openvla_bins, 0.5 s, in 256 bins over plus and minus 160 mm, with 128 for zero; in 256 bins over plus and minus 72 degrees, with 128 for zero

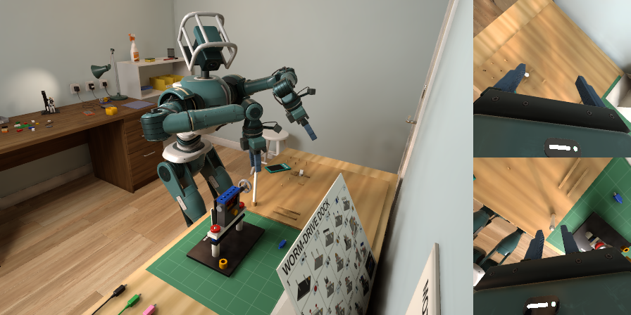R 68 30 1024, 10 88 46, 31 41 -86, 34. L 290 -102 1135, 57 75 35, -1 43 -90, 100. Base. Camera 637, 3 -91 -42

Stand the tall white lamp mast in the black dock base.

130 151 140 128 128 128 79 128 128 128 128 128 128 231 128 128 128
